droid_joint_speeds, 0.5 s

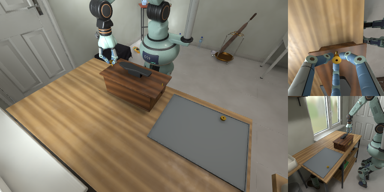R joints 8 16 116 2 39 -149, 408 -58 163, 0 0 -100, -77 64 0, 18, tips 0 -15 146, 15 9 146, -16 10 146. Torso joints 268. Base. Camera 864 450 561, -59 -36 -72, -54 84 1

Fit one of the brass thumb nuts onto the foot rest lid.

[0.01, 0.04, 0.01, 0.00, -0.05, -0.01, 0.98, 0.000, 0.000, 0.000, 0.000, 0.000, 0.000, 0.000, 0.000, 0.000, 0.000, 0.000, 0.000, 0.000]
